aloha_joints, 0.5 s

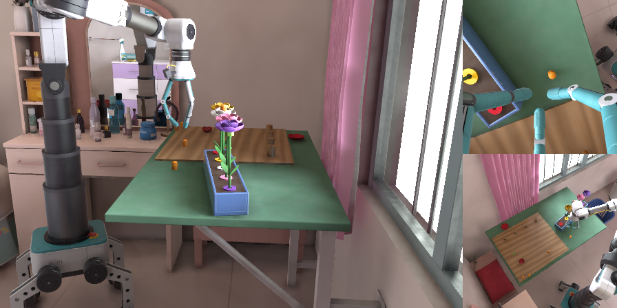R joints 77 89 -94 130 78 -77 -61, 380 -436 940, 0 0 -100, -23 97 0, 24, tips 0 -19 198, 16 9 198, -16 9 198. Torso joints 441. Base. Camera 22 -1792 1253, 35 89 -28, 93 -36 2
[1.340, 1.558, -1.632, 2.266, 1.368, -1.351, -1.067, 0.14, 0.000, -0.019, 0.198, 0.016, 0.009, 0.198, -0.016, 0.009, 0.198, 0.441, 0.000, 0.000, 0.000]

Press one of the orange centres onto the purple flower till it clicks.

[1.173, 1.516, -1.740, 2.265, 1.151, -1.162, -1.184, 0.18, 0.000, -0.022, 0.200, 0.019, 0.011, 0.200, -0.019, 0.011, 0.200, 0.441, 0.000, 0.000, 0.000]
